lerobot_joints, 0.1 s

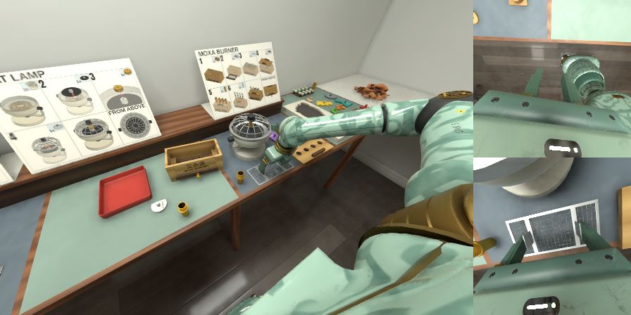R joints 108 77 -121 114 87 -65 63, 465 -396 29, 28 0 -96, -1 -100 0, 97. L joints 1 118 19 122 147 -100 56, 385 365 260, 0 2 -100, -20 -98 -2, 38. Torso joints 267. Base. Head -32 45. Camera 165 -43 505, 61 -37 -70, -52 -85 0
{"right_j1.pos": 108.2, "right_j2.pos": 76.7, "right_j3.pos": -121.3, "right_j4.pos": 114.3, "right_j5.pos": 87.0, "right_j6.pos": -65.1, "right_j7.pos": 63.1, "right_grip.pos": 88, "left_j1.pos": 0.8, "left_j2.pos": 117.8, "left_j3.pos": 19.2, "left_j4.pos": 121.7, "left_j5.pos": 147.4, "left_j6.pos": -99.7, "left_j7.pos": 56.0, "left_grip.pos": 34, "t1.pos": 267.5, "forward.pos": 0.0, "left.pos": 0.0, "turn_left.pos": 0.0, "pan.pos": -31.6, "tilt.pos": 44.7}

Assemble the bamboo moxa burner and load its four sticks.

{"right_j1.pos": 108.7, "right_j2.pos": 77.1, "right_j3.pos": -121.0, "right_j4.pos": 115.1, "right_j5.pos": 87.2, "right_j6.pos": -66.1, "right_j7.pos": 63.6, "right_grip.pos": 79, "left_j1.pos": 0.8, "left_j2.pos": 117.8, "left_j3.pos": 19.2, "left_j4.pos": 121.7, "left_j5.pos": 147.4, "left_j6.pos": -99.7, "left_j7.pos": 56.0, "left_grip.pos": 34, "t1.pos": 267.5, "forward.pos": 0.0, "left.pos": 0.1, "turn_left.pos": 0.0, "pan.pos": -31.4, "tilt.pos": 44.7}
